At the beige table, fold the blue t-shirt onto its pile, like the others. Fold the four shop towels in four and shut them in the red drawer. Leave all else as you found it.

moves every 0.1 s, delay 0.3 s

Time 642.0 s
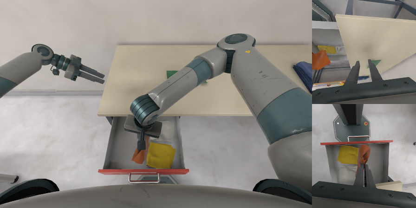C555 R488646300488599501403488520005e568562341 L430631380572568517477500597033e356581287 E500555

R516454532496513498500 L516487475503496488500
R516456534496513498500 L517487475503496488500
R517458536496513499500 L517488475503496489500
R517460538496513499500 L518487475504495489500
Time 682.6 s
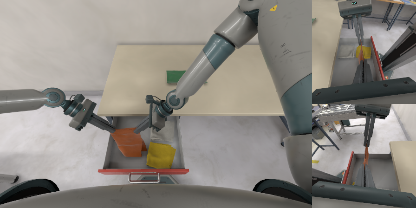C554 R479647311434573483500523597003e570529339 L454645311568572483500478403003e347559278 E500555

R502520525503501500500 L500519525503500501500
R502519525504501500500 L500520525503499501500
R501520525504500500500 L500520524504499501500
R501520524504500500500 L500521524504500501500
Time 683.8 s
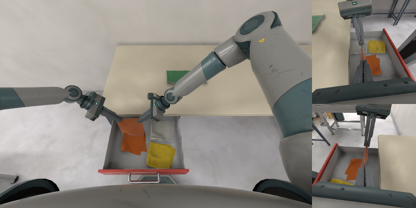C555 R479666334434575490499512599003e578551341 L454665335568573491500488401003e356570292 E500555

R501517519507500500500 L500517519506500501500
R501513515 L500513515506500501500
R501509511505500500500 L500509511
R502505507
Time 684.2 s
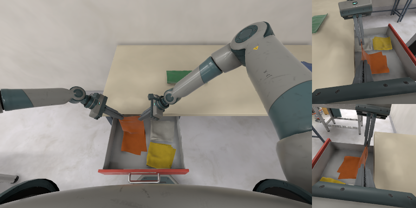C555 R479673342434575495500506600003e578557341 L454671342568573496500494400003e359574294 E500555

L500502503
L500500500501500500500
R501499499
hold
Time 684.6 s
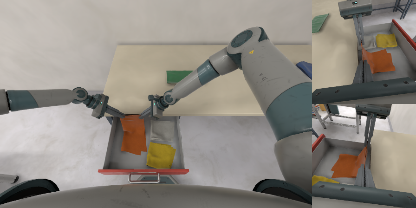C555 R479677346434575499500501600003e576560341 L454675346568574499500499400003e360577295 E500555

hold
R501496498500500501500 L500496498
R501492497500500502500 L500493496
R501486495500500504500 L499487494e496489499
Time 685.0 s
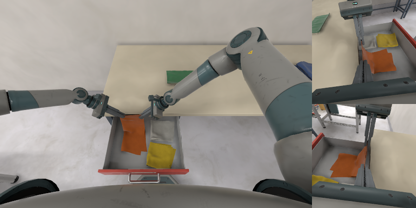C555 R479677346434575500500500600003e576560341 L454675347568573500500500400003e360577295 E500555

R500481493500500505500 L499482492500499500500
R500475491500500506500 L499476491
R500471490500500507500 L499472489
R500467489500500506500 L499469489
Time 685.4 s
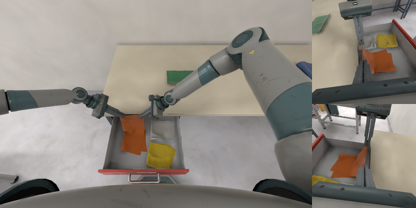C555 R479676346433574500500500600003e577560340 L454674346568573500500500400003e360576295 E500555

R500466489500500505500 L499467489
R501465489 L500466490
R501465490500500502500 L499466490
R501465491 L500466490
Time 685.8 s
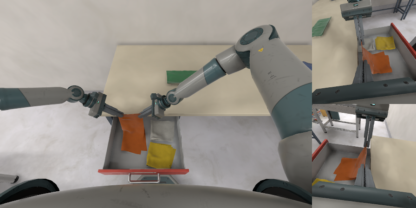C555 R479669344429570500500500600003e583557340 L454667343568573500501500400003e357571293 E500555

R501465491 L500466490e491480491
R502465491 L500466491e493480493
R502465491 L500465491
R501464492 L500464492
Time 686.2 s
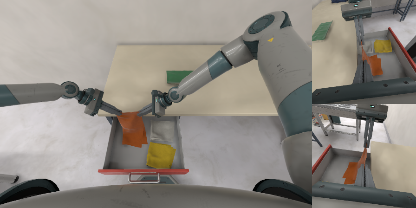C555 R478659341427568500500500600003e583548340 L454657341568573500501500400003e354566290 E500555

R501463493 L500463492
R501460493 L500462493
R501460493 L500461494
R502466492 L500468492
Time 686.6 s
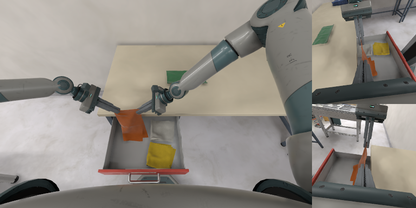C555 R478649339427568500500500600003e582538339 L454647339568573501501500400003e351560287 E500555

R502477489 L500478490
R502493484 L500494484
R501507479 L500508479
R501515475 L500516475
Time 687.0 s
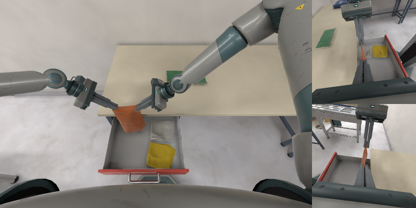C554 R479638337427568500500500600003e583527337 L454636337568573500501500400003e349555284 E500555

R501519472499500500500 L500519472498500501500
R501519471498500500500 L500519471e497503494
R502519470497500500500 L500519471497500501500
R502518471497500500500e494521505 L500519471
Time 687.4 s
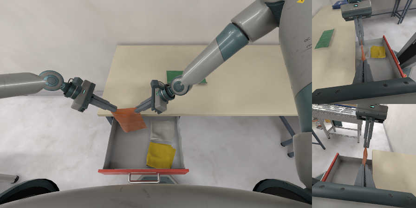C554 R478638333427568500500500600003e579524337 L454636332568573500501500400003e348556281 E500555

R502518471e497526505 L500519471497500500500
R501519471498500500500e499529505 L500519471
R501519471498500500500e500529505 L500520471498500500500
R501519471e499531504 L500520471498500501500
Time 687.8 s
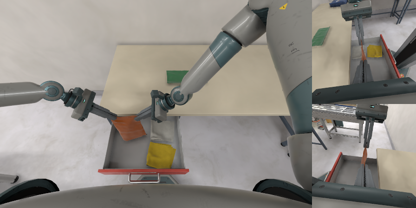C554 R479644324427568498500503600003e574528339 L454642324568573499501497400003e347556278 E500555

R501518470498500500500e501529504 L500519471498500501500
R502518471498500500500 L500519470498500501500
R502518471 L500518471498500501500
R501518470498500500500e499531502 L500518470497500501500
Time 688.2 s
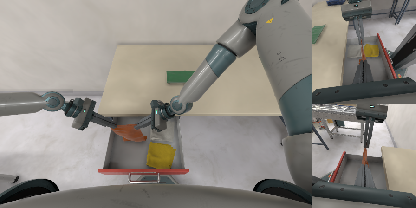C554 R478650316427568497500505600003e574536340 L454648316569573497501495400003e346559276 E500555

R501518470497500501500 L500518470
R501517470 L500518470497500500500
R501517470497500501500e500532500 L501518469
R501516470e499532499 L501517470498500500500
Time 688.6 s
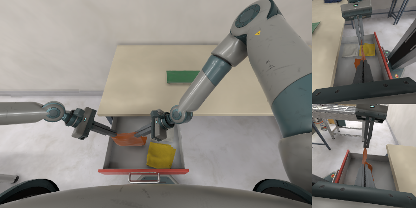C554 R479656308427568496500507600003e572544341 L454654308568573495501493400003e345561274 E500555

R501516469e499532498 L500517469e497513488
R501515469e499534497 L500516469
R501515469e499533497 L500515468
R501514469e498533496 L500514469
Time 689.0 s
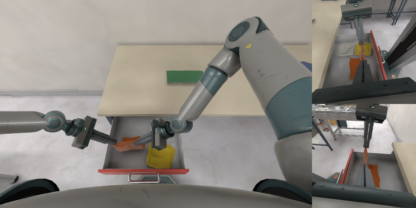C554 R478662299427568494500510600003e572555342 L454660299568573494501491400003e345563272 E500555

R502513469e499533495 L501514469
R502512471e499531495 L501512471
R502510474e500527495 L501511473
R501508479e500521496 L500508479e498509489
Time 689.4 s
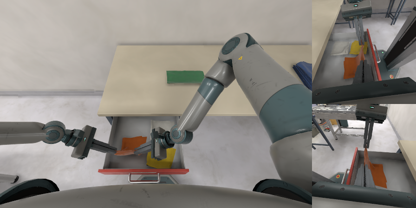C554 R478667290427568493500510599003e572565341 L454665290568573493501490401003e344567268 E500555

R501505485e500515497 L500506484e499508490
R501503490e501509498 L500503490e499506492
Re501504499
hold
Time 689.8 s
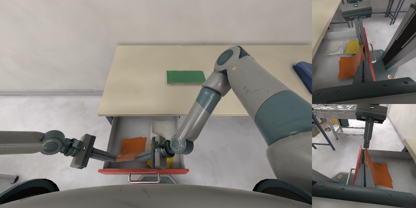C554 R479670282427568493500510599003e571574339 L454669282568573493501490400003e343569266 E500555

hold
hold
hold
R502502500499500500500 L501502499499500501500
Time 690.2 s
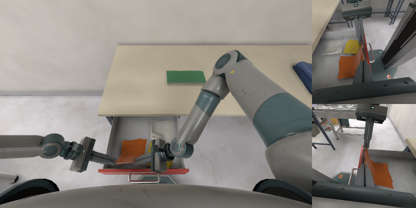C554 R478671280427568493500510599003e571577339 L454670280568573493501490401003e343571263 E500555

R503505501 L501505500
R503510503498499500500 L502510502498500501500
R504515506498499500500 L502514505497500501500
R504518510497499500500 L501518508496500501500
R503520514496500499500 L501520511496500501500
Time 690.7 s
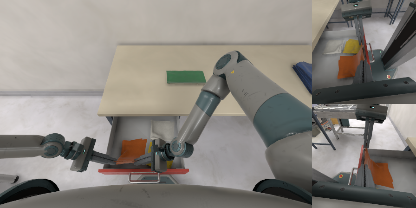C554 R479672281427568493500511599003e571577339 L454671280568573493501489401003e343571264 E500555

R503520519495500499500 L500520516495500501500
R503519522495500500500 L500519519495500501500
R503519525495500500500 L500519522495500500500
R503518526495500500500 L500518523495500500500
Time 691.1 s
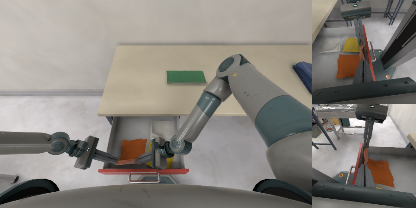C554 R479678284427568490500514599003e575580338 L454676283568573490501485401003e345574268 E500555

R502518526495500500500 L500518523495500500500
R502518526495500500500 L500518523496500501500
R502519525496500500500 L499519523496500501500
R503519525496500500500 L500519522496500501500
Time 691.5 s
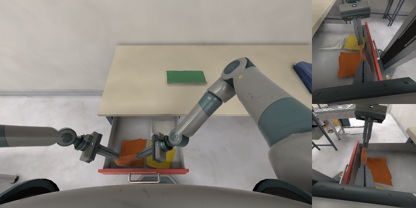C554 R479684291427567486499520598003e580582336 L454682289568572486500480402003e348578274 E500555

R502519525496500500500 L500520523496500501500
R502519525496501500500 L500520522496500501500
R502520525496501500500 L499520522496500501500
R502520524496500500500 L500520522496500500500
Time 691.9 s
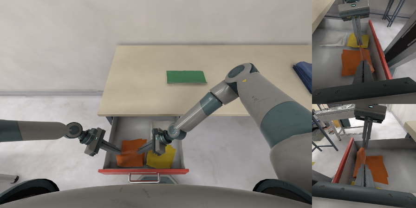C554 R479690298427566483499525597003e584586334 L454688296568571482500475403003e352582279 E500555

R502520524496500500500e512526485 L500520522496500500500e516516517
R503520524496500500500 L500520522496500501500e517516517
R503519522496501500500 L499518521496500501500e517515516
R504517520 L500516518496500501500e516514514
